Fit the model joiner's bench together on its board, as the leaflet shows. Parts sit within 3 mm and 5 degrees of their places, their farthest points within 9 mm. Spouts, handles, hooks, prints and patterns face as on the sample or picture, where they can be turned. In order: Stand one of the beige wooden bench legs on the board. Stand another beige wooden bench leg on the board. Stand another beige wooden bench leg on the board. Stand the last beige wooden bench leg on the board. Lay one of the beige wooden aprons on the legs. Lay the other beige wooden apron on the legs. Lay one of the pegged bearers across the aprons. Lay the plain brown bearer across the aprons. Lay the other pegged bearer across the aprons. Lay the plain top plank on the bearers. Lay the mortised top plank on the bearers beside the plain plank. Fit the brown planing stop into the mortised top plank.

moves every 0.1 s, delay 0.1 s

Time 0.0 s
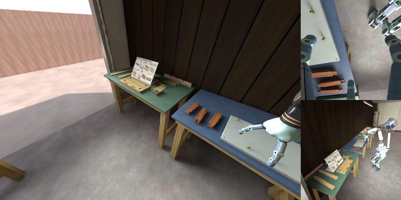C537 R624606308500600500400500492142t500418647i571541647m429541647e560515255 E495537

hold
R500498500
R500492500e501492499
R500485500e501484498
R500479500e501480498
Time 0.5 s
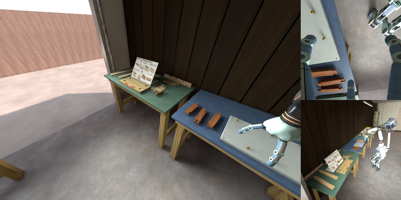C537 R624605309500600500400500492142t500418647i571541647m429541647e560515255 E495537

R500475500e500480497
R500476500e500480498
R500479500e501480499
R500480501e501480499
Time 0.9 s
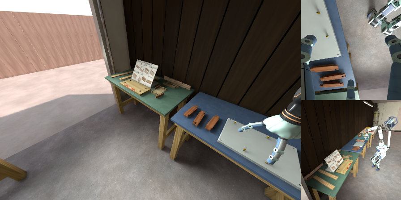C537 R623604310500600500400500492142t500418647i571541647m429541647e560515255 E495537

R500480501e501480499
R500480501e501480499
R500480500e501479499
R500480500e501478499
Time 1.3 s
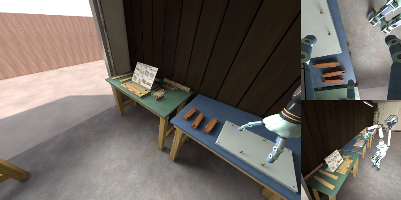C537 R623603310500600500400500492142t500418647i571541647m429541647e560515255 E495537

R500480500e501478500
R500483500e502478500
R500491500e502482501
R500498499
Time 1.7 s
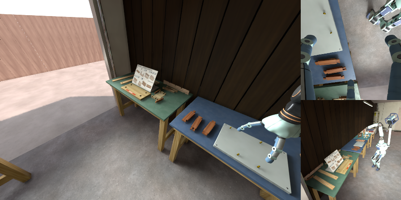C537 R623604311500600500400500492142t500418647i571541647m429541647e561516256 E495537

hold
hold
R500498500
hold
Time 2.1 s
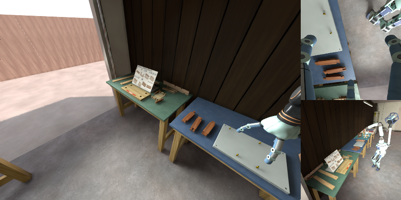C537 R623606310500600500400500492142t500418647i571541647m429541647e561515256 E495537

hold
B501501499
B502503498
B503505498
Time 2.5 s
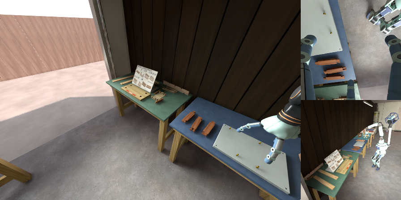C537 R623606311500600500400500492142t500418647i571541647m429541647e561515256 E495537

B503506497
B504508496
B506510494
B507511494
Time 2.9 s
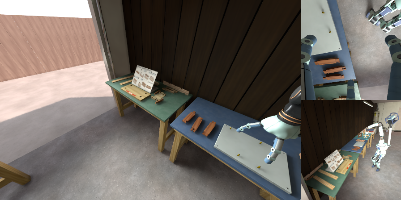C537 R623606311500600500400500492142t500418647i571541647m429541647e561515256 E495537

B507512493
B508514492
B510516491
B511518490
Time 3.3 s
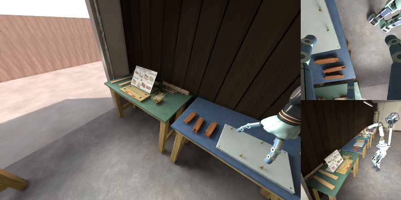C537 R623606311500600500400500492142t500418647i571541647m429541647e562515256 E495537

B511519489
B512520489
B512522488
B513523487
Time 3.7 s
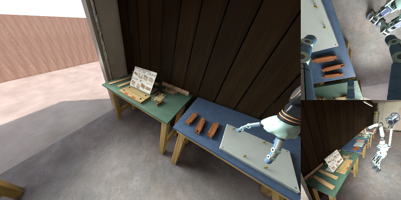C537 R623606311500600500400500492142t500418647i571541647m429541647e562515256 E495537

B515524486
B516526486
B516527485
B516528484
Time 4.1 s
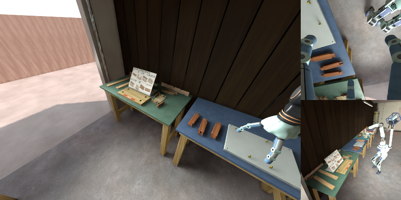C537 R623606310500600500400500492142t500418647i571541647m429541647e562515255 E495537

B518529483
B519531483
B519532483
B519533482
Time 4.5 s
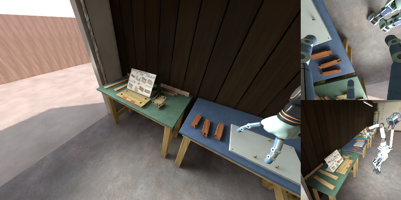C537 R623606310500600500400500492142t500418647i571541647m429541647e561515256 E495537

B520533481
B521534481
B521535480
B522536479
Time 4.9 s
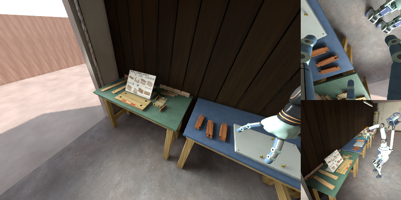C537 R623606311500600500400500492142t500418647i571541647m429541647e563515255 E495537

B522537479
B522538479
B523538479
B524539478
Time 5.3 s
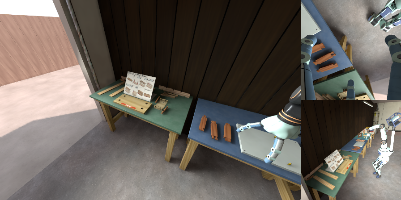C537 R623606311500600500400500492142t500418647i571541647m429541647e561515256 E495537

B524539478
B524539478
B524539478
B524540478
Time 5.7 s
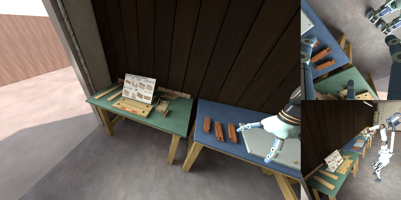C537 R623606311500600500400500492142t500418647i571541647m429541647e561515256 E495537

B524540478
B524540477
B524541477
B524540477
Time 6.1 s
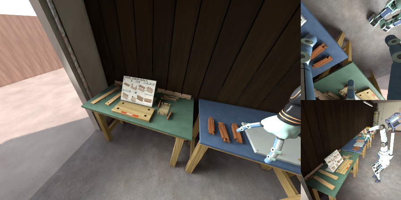C537 R623606310500600500400500492142t500418647i571541647m429541647e561515256 E495537

B525541477
B525541477
B525540478
B524539478
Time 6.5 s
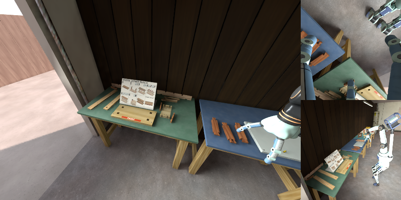C537 R624605310500600500400500492142t500418647i571541647m429541647e562515256 E495537

B523539478
B523539478
B523538478
B523538479
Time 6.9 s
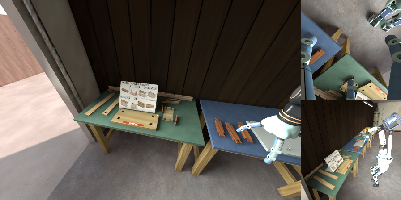C537 R624605311500600500400500492142t500418647i571541647m429541647e564515255 E495537

B523538479
B523537479
B522536480
B521535480
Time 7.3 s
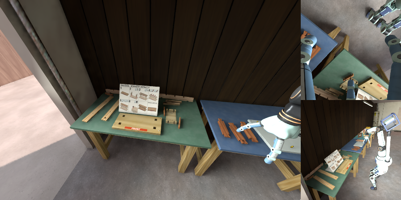C537 R623605310500600500400500492142t500418647i571541647m429541647e561515256 E495537

B521535480
B520533481
B519532482
B519532483
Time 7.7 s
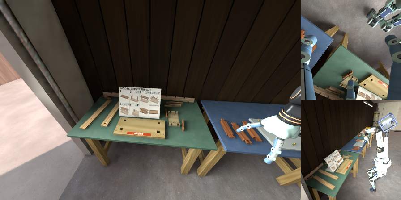C537 R623605310500600500400500492142t500418647i571541647m429541647e563515255 E495537

B518530483
B517529484
B517528484
B516526485
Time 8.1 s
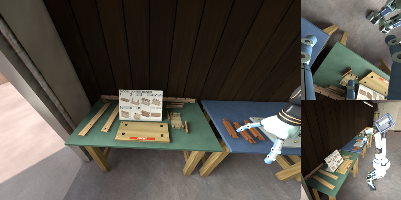C537 R623606310500600500400500492142t500418647i571541647m429541647e563515255 E495537

B515525486
B514525486
B513523487
B513522488
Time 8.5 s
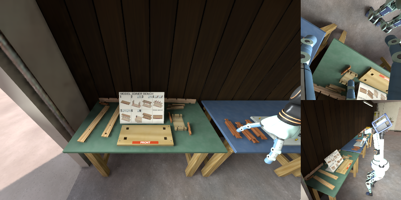C537 R623606310500600500400500492142t500418647i571541647m429541647e563515256 E495537

B512520489
B511519490
B510517490
B509516491
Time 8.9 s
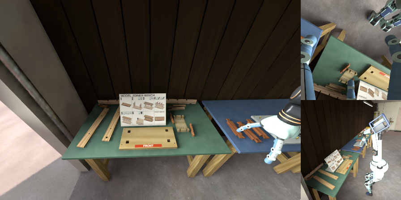C537 R623606311500600500400500492142t500418647i571541647m429541647e561515256 E495537

B508514492
B508512493
B507511494
B505509495
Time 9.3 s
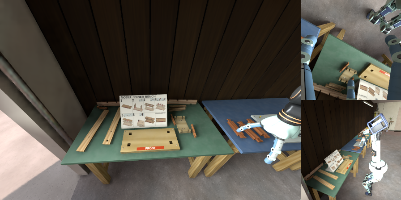C537 R623606310500600500400500492142t500418647i571541647m429541647e561515256 E495537

B504507496
B503506497
B502504498
B502503499
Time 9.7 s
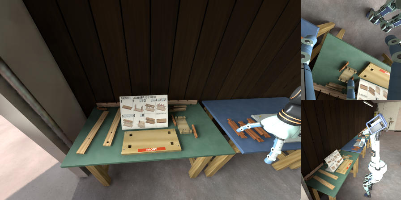C537 R623606310500600500400500492142t500418647i571541647m429541647e561515256 E495537

hold
hold
hold
hold
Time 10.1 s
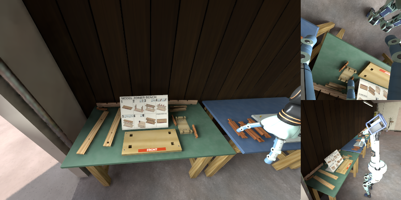C537 R623606311500600500400500492142t500418647i571541647m429541647e561515256 E495537

E497510
E490531
E482553
E479561
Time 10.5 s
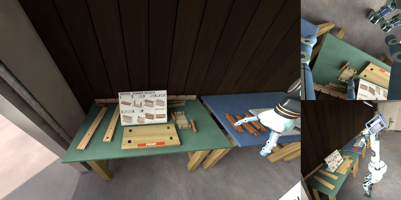C543 R621603316500600500401500488142t500418647i571541647m429541647e560513259 E493543

E484547
hold
hold
hold
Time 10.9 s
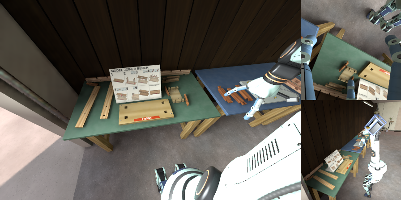C552 R615600324500600500402500483142t500418647i571541647m429541647e558509265 E490552

hold
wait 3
B505500500
B515501500
B528501500
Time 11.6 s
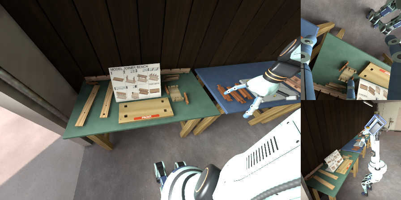C552 R615600325500600500402500483142t500418647i571541647m429541647e558509265 E490552

B540501500
B550502500
B556502500
B561502500
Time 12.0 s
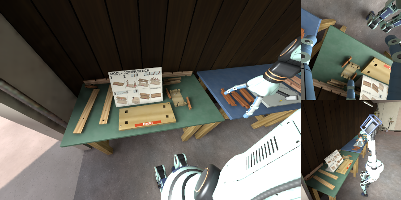C552 R615600325500600500402500483142t500418647i571541647m429541647e558509268 E490552

B564503499
B564503499
B560502500
B554502500
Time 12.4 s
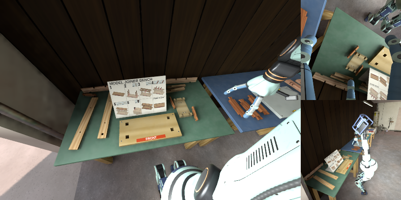C552 R615600324500600500402500483142t500418647i571541647m429541647e558509264 E490552

B545502500
B535501500
B523501500
B511501500
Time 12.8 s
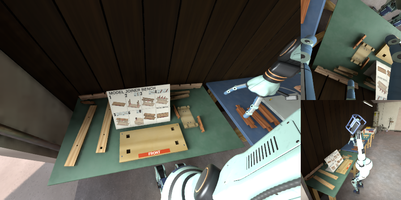C552 R615600324500600499402500483142t500418647i571541647m429541647e559509264 E490552

hold
hold
hold
hold
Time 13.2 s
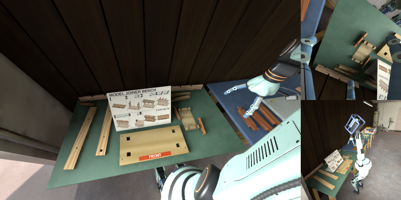C552 R615600325500600500402500483142t500418647i571541647m429541647e558509265 E490552

hold
hold
hold
R495502507500498500500t500508500i493496500m507496500
